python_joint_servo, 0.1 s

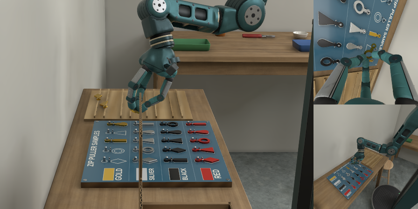R joints -21 11 91 24 -109 36, 454 187 883, 42 17 -89, 89 -28 36, 10, tips 0 -7 154, 22 13 152, -6 3 154. Torso joints 787. Base. Camera 461 1393 1302, -4 -94 -33, -100 4 2
arm.servo_j([-0.359, 0.195, 1.590, 0.411, -1.897, 0.623])
arm.gripper.move(0.010)
arm.move_thumb(0.000, -0.007, 0.154)
arm.move_index(0.022, 0.013, 0.152)
arm.move_middle(-0.006, 0.003, 0.154)
torso.move(0.787)
base.move(0.000, 0.000, 0.000)

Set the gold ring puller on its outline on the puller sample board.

arm.servo_j([-0.392, 0.299, 1.419, 0.570, -1.770, 0.980])
arm.gripper.move(0.000)
arm.move_thumb(0.000, 0.005, 0.148)
arm.move_index(0.012, 0.007, 0.147)
arm.move_middle(0.008, -0.005, 0.145)
